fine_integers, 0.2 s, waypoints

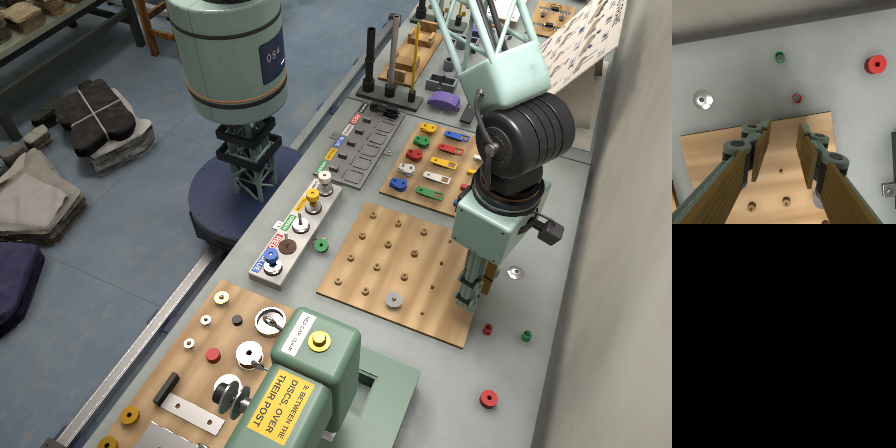R 830 -529 852, 3 1 -100, -29 -96 -2, 37. Base. Camera 817 -1062 1590, -27 59 -76, 91 42 0
83031,-52933,85242,-30948,4562,-458,3688,0,0,0

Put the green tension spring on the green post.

88946,-53481,84132,-31342,1800,-1099,3690,0,-2,-1
